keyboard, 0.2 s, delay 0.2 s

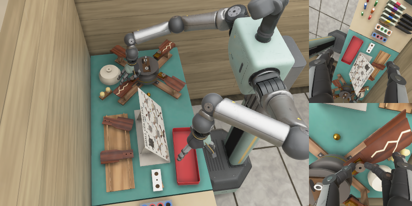R -154 1417 1147, -7 100 -1, -94 -7 -33, 19, tips 0 -20 144, 23 83 143, 0 16 146, -23 86 142. L 166 1066 477, 0 100 0, -89 0 -46, 126, tips 0 76 145, 23 -74 147, 0 -74 147, -23 -74 147. Base. Camera 1565, 0 83 56, 100 0 0

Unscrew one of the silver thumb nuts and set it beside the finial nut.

R> w1 q25 l1 x15 index 0 -2 1 ring 0 -3 2
